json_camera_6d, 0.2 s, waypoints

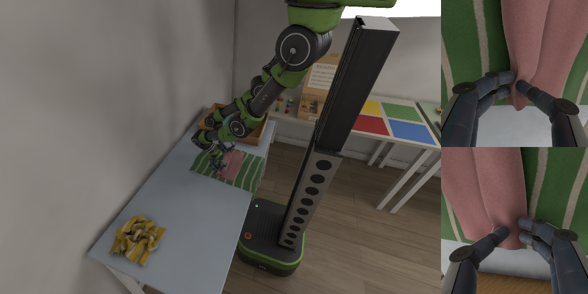R 51 16 1392, 19 78 60, -92 -8 39, 12, tips 0 -15 146, 12 14 147, -12 13 147. L -6 129 1260, 19 78 60, 92 8 -39, 3, tips 0 10 142, 12 -9 144, -12 -11 145. Base. Camera 1760, 0 -75 -66
{"right": {"position": [0.051, 0.016, 1.392], "rotation": [-0.353, 0.619, -0.702, -0.917, -0.080, 0.391], "gripper": 0.012, "thumb": [0.000, -0.015, 0.146], "index": [0.012, 0.014, 0.147], "middle": [-0.012, 0.013, 0.147]}, "left": {"position": [-0.006, 0.129, 1.260], "rotation": [0.358, -0.619, 0.700, 0.915, 0.083, -0.394], "gripper": 0.003, "thumb": [0.000, 0.010, 0.142], "index": [0.012, -0.009, 0.144], "middle": [-0.012, -0.011, 0.145]}, "base": [0.000, 0.000, 0.000]}

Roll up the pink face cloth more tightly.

{"right": {"position": [0.056, 0.016, 1.391], "rotation": [-0.353, 0.617, -0.704, -0.929, -0.142, 0.342], "gripper": 0.002, "thumb": [0.000, -0.010, 0.146], "index": [0.012, 0.009, 0.147], "middle": [-0.012, 0.009, 0.147]}, "left": {"position": [-0.004, 0.130, 1.260], "rotation": [0.358, -0.616, 0.702, 0.927, 0.145, -0.345], "gripper": 0.000, "thumb": [0.000, 0.001, 0.138], "index": [0.012, -0.003, 0.142], "middle": [-0.012, -0.004, 0.142]}, "base": [0.000, 0.000, 0.000]}
